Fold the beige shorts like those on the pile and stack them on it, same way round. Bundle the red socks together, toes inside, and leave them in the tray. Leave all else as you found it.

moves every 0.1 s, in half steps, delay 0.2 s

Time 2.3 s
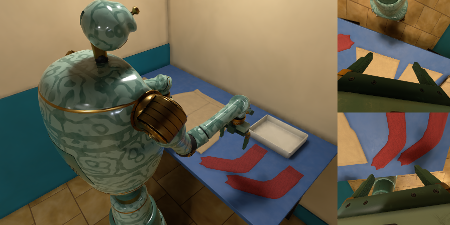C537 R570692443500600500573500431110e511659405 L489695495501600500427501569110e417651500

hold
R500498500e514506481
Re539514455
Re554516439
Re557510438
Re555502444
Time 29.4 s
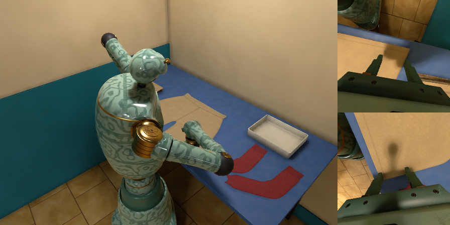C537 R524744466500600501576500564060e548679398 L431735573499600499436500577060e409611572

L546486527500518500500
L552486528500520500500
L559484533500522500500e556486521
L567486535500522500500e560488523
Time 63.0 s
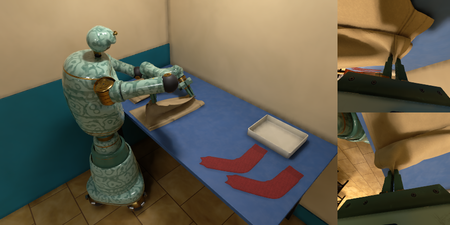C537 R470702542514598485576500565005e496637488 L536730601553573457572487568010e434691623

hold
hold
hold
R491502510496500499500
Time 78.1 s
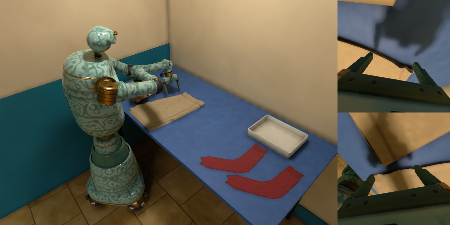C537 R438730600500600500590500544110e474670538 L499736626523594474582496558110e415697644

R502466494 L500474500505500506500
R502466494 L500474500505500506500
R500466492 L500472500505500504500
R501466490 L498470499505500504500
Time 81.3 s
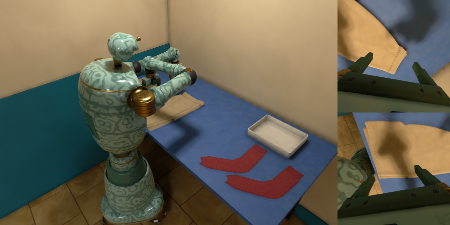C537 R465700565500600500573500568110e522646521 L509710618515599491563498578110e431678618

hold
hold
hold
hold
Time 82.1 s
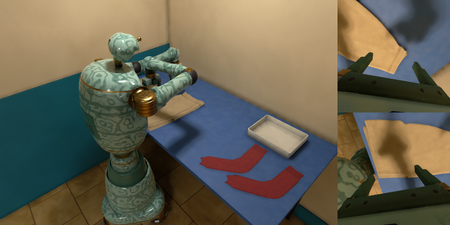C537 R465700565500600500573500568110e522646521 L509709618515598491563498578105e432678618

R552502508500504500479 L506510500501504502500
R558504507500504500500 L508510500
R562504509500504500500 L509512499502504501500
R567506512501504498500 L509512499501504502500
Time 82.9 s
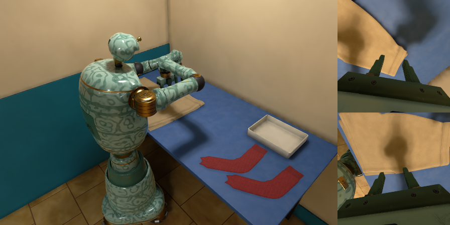C537 R490702569500600500577501564050e531650511 L512715618512599491568499574050e436679615

R578518520501506498500 L513514498502504501500
R577518522501506498500 L513516500501506502500
R577518522500506500500 L513516500503506503500
R575520523502504501500 L513516498503506503500
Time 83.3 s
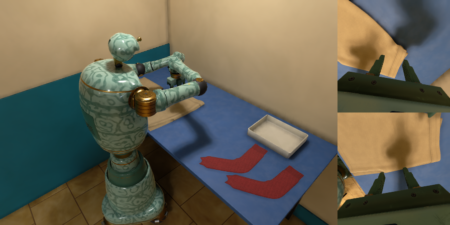C537 R508706574500600499580501560050e534655506 L515718618509599492571499571050e440679612

R572524524504500499500 L511514499504506501500
R570528524504498499500 L511514499502506501500
R566532524504496501500 L511516499501506502500
R561536525 L513514500501504502500
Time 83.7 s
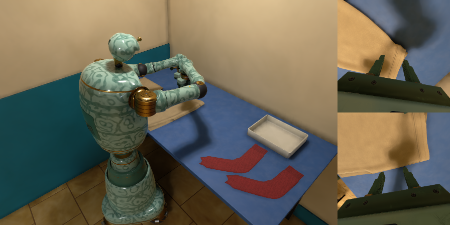C537 R524711578499600501581501559050e533660506 L518722618507600494574499568050e443679609

R558536524504498501500 L511514499501504502500
R553536525504498499500 L509512499502504501500
R549536523504498499500 L508512500504504501500
R545534522504498499500 L509510499502504501500
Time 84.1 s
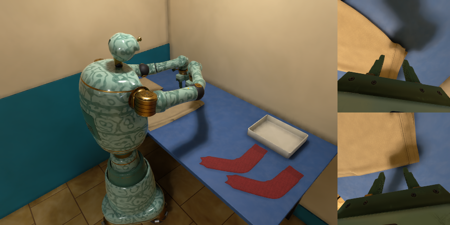C537 R537719583497600502579501561050e529664510 L520725618505600495576500565050e447678606

R540530521 L509508499501504502500
R534528519502498499500 L506506500502504501500
R528524519502498499500 L506506500
R515514511
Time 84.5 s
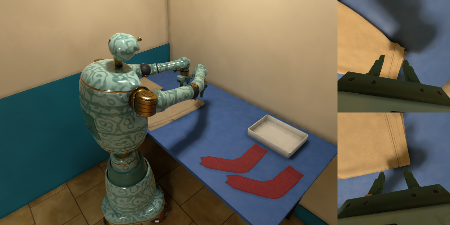C537 R546726587496600503579501562050e522666518 L523727618504600496578500563050e450676604

R505502506 L501500498500500500500
hold
hold
hold
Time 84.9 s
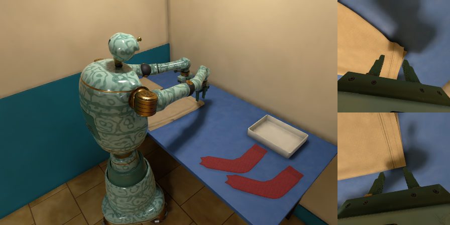C537 R548728588497600504578500562050e519665521 L523728618504600496578500563050e450676603

hold
R498506501502498501500 L500506500
R498514501504498501500 L500514500502500499500
R497522503506500500500 L501522498
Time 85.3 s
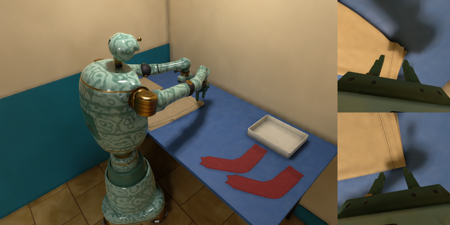C537 R548728589497600504578500562050e519665521 L523728618504600496578500563050e450676603

R499524504506500500500 L502526499503500497500
R497526503508498500500 L502528499503500497500
R497528503508498500500 L501530498503498497500
R499528502508500500500 L501530498503498497500
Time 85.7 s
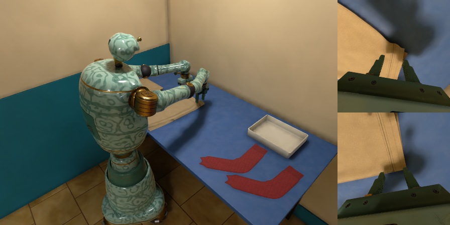C537 R548733589496600508578498563050e519667520 L523733618505600498578497563050e450678602

R497526503506500500500 L502526499504500495500
R497520503506498500500 L502522501
R497516503506498500500 L500518500
R500510500 L501510498501498498500
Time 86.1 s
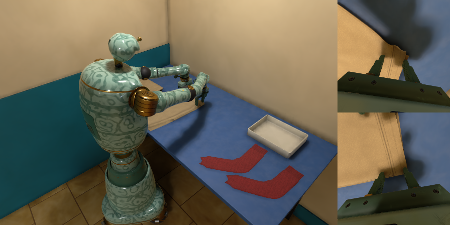C537 R547739590496599513577495563050e520671518 L524739617508600500577494563050e449681601

hold
L498498499
hold
hold
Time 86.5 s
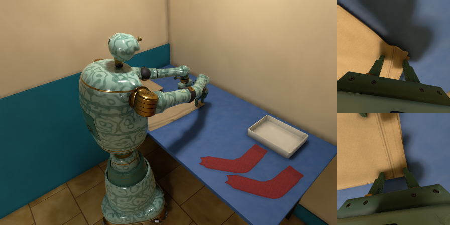C537 R547740590496599515577493563050e520673517 L524741617509600500577493564050e449682601

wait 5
R500500500 L500500500
R500502500 L500502500
R500502500 L500504500
R500502500 L498506499
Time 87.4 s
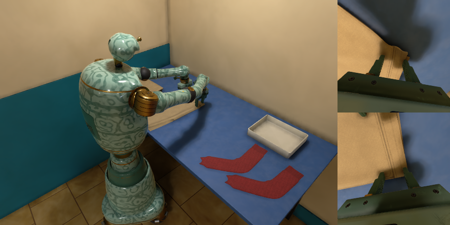C537 R547741590496599515577493563050e520673517 L524741617509600500577493564050e449682601

R500502500 L498506499
R500502500 L500506500
R500502500 L501504498
R498502499 L501504498
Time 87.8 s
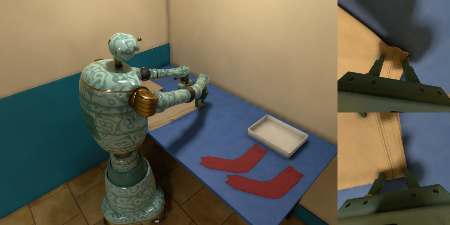C537 R547741591496599515577493564050e519673518 L524742618509600500577493564050e449682601

R498504499 L500506500
R500504500
R499504502 L500504500500500500497
R499504502 L500504500500500500496
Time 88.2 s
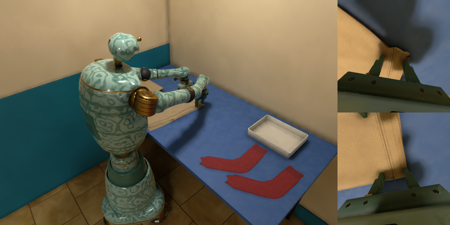C537 R547742590496599515577493563050e519673518 L524743618508600500577493564051e449682600

R500504500
L500504500501500498503
R500504500
hold
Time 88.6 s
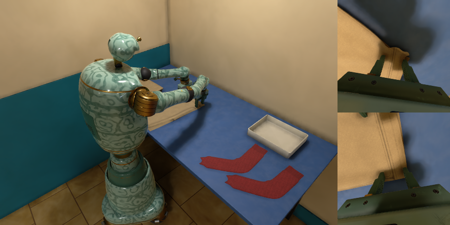C537 R547743591496599515577493564050e518673519 L524743617508600500577494563049e449682600

hold
hold
R498504499500500500497 L497504497500500500497
R495504496 L493506496
R494504494500500500497 L492506493500500500497
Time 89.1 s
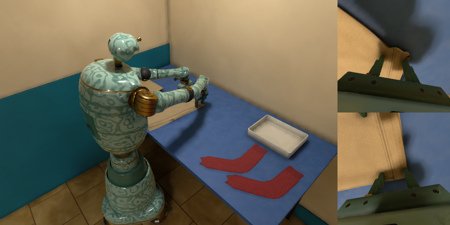C537 R547743591496599515577493564050e518673519 L524743617509600500577493563050e449682600

R492506493 L492506493
R492506491500500500497 L490506493500500500497
R490506491 L490506493
R492506493500500500497 L492506493500500500497
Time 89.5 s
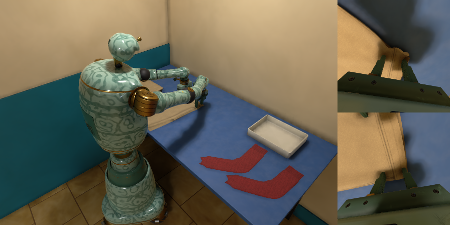C537 R546743590496599515577493564044e520674517 L523743616509600500577493563044e448684601

R494506494 L494508494
R495506494500500500497 L495508496500498500497
hold
R501508498500500500497 L498506499500500500497
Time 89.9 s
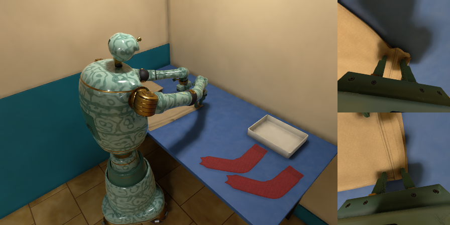C537 R545743589496599515577493564038e522676514 L522743615509600500577493563038e446685602

hold
R501506498500500500497 L498506499500500500497
hold
R501506498500500500497 L498506499500500500497
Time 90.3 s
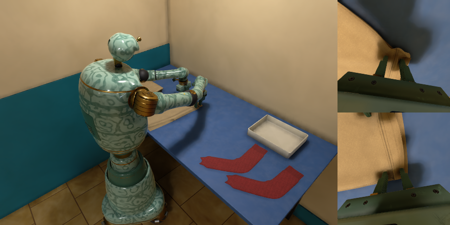C537 R544743588496599515577493564033e522676513 L522743615509600501577493563032e445686602

hold
R500506500500500500497 L498506501499500502497
hold
R501506498499502498497 L499506502500498500497
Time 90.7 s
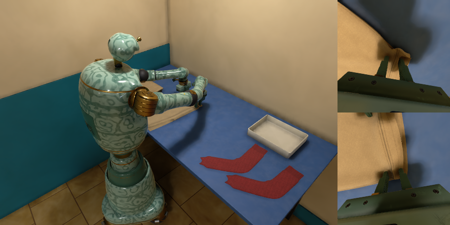C537 R544743588496599515577494564029e523676513 L521743615509600501577493563028e445686602

hold
R501506498500500500497 L498506499500500500497
hold
R501506498500500500497 L498506499499500502497
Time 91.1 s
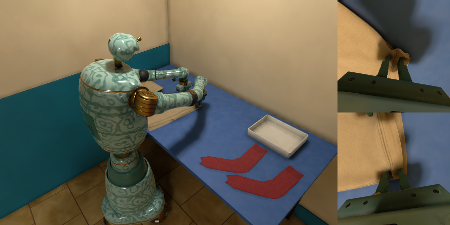C537 R544743588497599515577493563023e523676513 L522743615509600501577493564021e445686602

hold
R501506498500500500497 L498506501500500500497
hold
R499506498498500499497 L496506499500500500497
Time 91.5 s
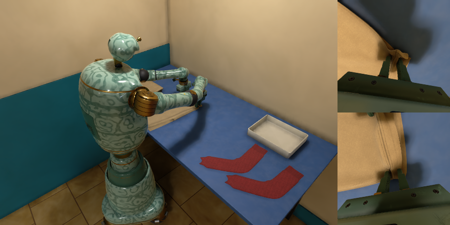C537 R544743588496599516577493563020e523676513 L522743615509600501577493563018e445686602

hold
R500506500500500500497 L498506501499498502497
L498506501
R499506498500500500497 L498506501499500502497
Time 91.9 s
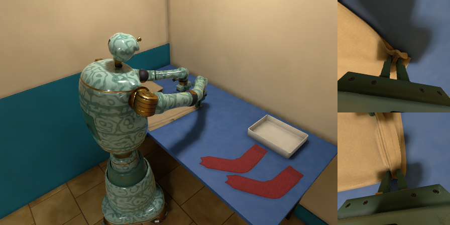C537 R544743588496599515577493563016e523676513 L522743615509600501577492563014e445686602

hold
R499506498498500499497
hold
R501506498500500500497
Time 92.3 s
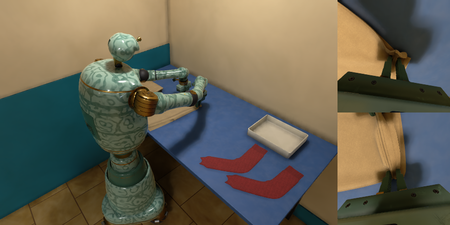C537 R544743588496599516577493563014e523676512 L522743615509600501577493563013e446686602

hold
hold
R499506498498500501494 L496506501500500500494
R499506498498500501494 L496506501500500500494
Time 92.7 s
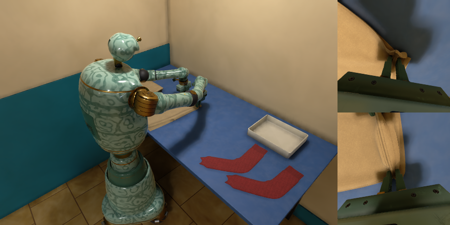C537 R544743589496599516577493563011e523676512 L522743615509600500577493563013e446686602

L498506501499498502495
R501506498 L498506501499498502495
L498506501500500500495
L498506501500500500500
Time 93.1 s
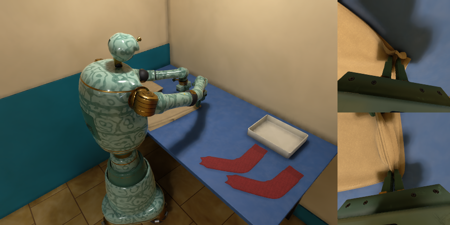C537 R544743589496599515577493563006e523676513 L522743615509600500577493563011e445686602

R501504498
hold
R501506498
hold
hold
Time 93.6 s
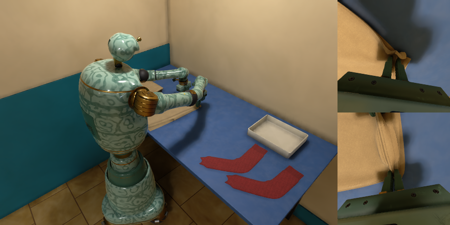C537 R544743589496599515577494563006e523676513 L522743615509600500577493563011e445686602

L498506501499500502540
L502504507499500502540
L507504511500500500527
L510504509
R501506498500500500490 L510504509
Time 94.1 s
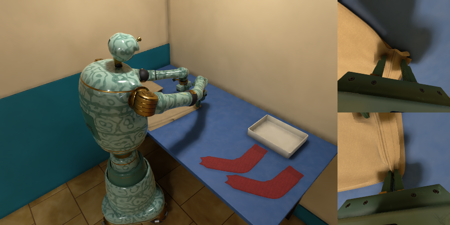C537 R544743589496599515577494563006e522676513 L522743616509600500577493563051e447684601

L508504509
L506502506
hold
hold
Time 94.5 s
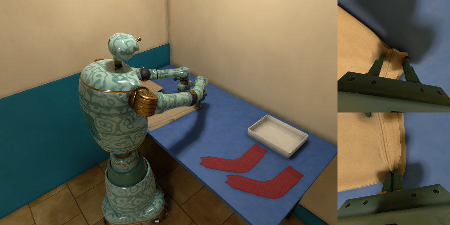C537 R544743589496599516577493563005e523676513 L524743617508600500577494563052e449683600

L499502502
hold
hold
R501504498503500497500 L499496502500498500518
R501504498507500492500 L501492502
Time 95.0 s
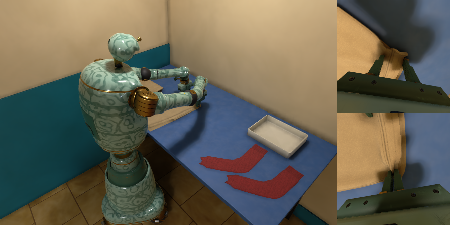C537 R544743589496599516577493563005e523676513 L524743617509600500577493563052e449682600

R501502498509500490500 L501486502499500502500
R501502498512500489500 L500482500498500501500
R501500498514500488500 L499480502
R501500498514502488500 L499482502498500501500
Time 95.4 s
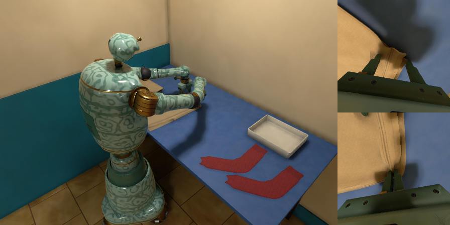C537 R544743589502598522577485562005e527678507 L524741618508600499577495564070e450681600

R501500498511502491500 L500484500498500501500
R499500498509500492500 L500486500
R499500498
hold
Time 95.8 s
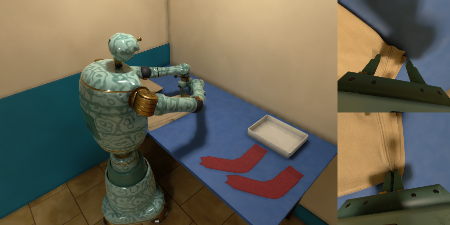C537 R544742588509595530576474560005e530680501 L524737618507600498577496564070e450680601

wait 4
L501500498
hold
hold
R500500500
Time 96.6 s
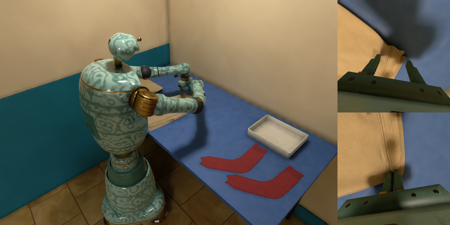C537 R544742588510595530575473560005e530680500 L525737618507600498577496564070e450679601

hold
R499500502 L498498501 B500500499
R496500507 L492498506500498500500 B500500497
R490500514501498498500 L486500512500496500500 B500500493
R485500521501494498500 L480500517500496500500 B500500489
R479500527502492501500 L475500520500494500500 B500500485
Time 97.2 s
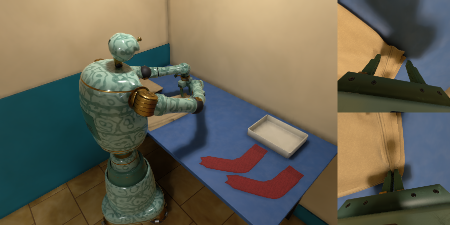C537 R544742589510595530576473560005e530680501 L524737618507600498577496564070e450680601

R478500531502494501500 L472500525500492500500 B500500483
R475500534501494498500 L468500530500492500500 B499500481
R471500539501492498500 L463498531498492499500 B499500479
R469500541500490500500 L461498532499492502500 B500500477
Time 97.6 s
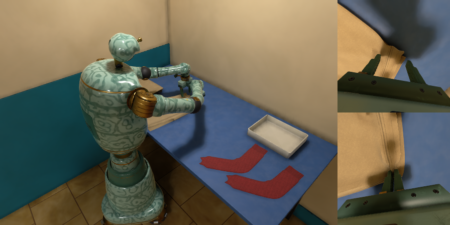C537 R544742589510595530575473560005e527680501 L525737618507600498576496564070e449682604

R471500539502490501500 L463498533499492502500 B500500477
R474500538502492501500 L463502533500490500500 B500499478
R474500536501492498500 L463500531500490500500 B499499480
R475500532501492498500 L469498526500492500500 B499500481
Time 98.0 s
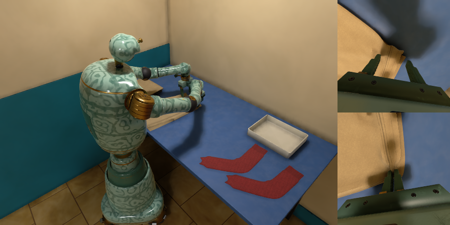C537 R544742589509595531575473560005e521679503 L525737618507600498577496564070e449685607

R479500527501494498500 L472500523500494500500 B500500484
R485500523500496500500 L478500518500496500500 B500500487
R489500515500496500500 L486500512 B500500490
R493500508 L492498506 B500500494
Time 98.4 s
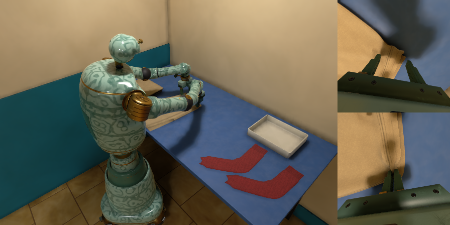C537 R544742589510595531575473560005e516678504 L524737618507600498576496564070e448687610

L497498503500498500500
hold
hold
R500498500 L506500500499498502500
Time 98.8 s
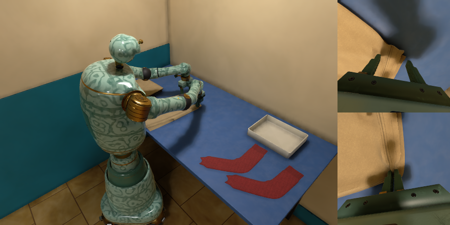C537 R544742588510595531575473560005e513677505 L525737618507600498576496564070e449687611

L512500502498498506500
R500500500 L516500503496498507500
L515500500496496507500
L513504500495496509500
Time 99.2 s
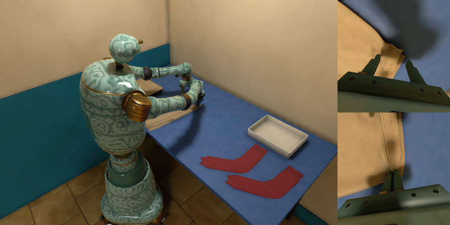C537 R544742588510595531575473560005e513677505 L527737618504600496576500565070e453685609

L508506500497496510500
L504508499498498508500
L501512498499498504500
L500518500
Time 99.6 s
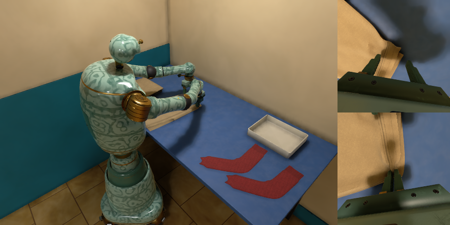C537 R544742588510595531575473560005e513677505 L529739618498600493574506567070e460681604

L500520500
L500514500
L498504499
hold
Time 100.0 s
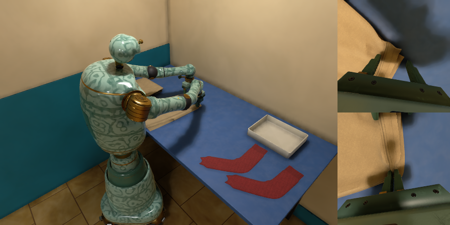C537 R544742588510595531575473560005e513677505 L529742618497600493573507568070e461681603

hold
hold
L500502500
L500504500
L500506500
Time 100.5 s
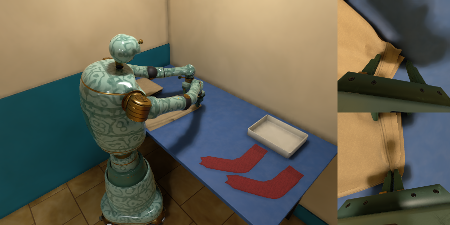C537 R544742588510595531575473560005e513677505 L529742618497600493573507568070e461681603

L498506499
L499506498
hold
L500506500
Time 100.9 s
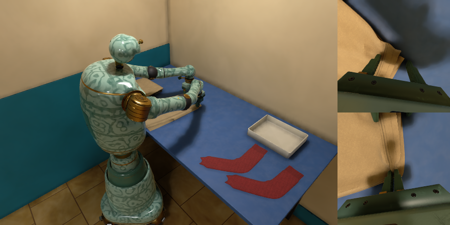C537 R544742588510595531575473560005e513677505 L529744618497600493573507568070e461681603

hold
hold
hold
R500500500
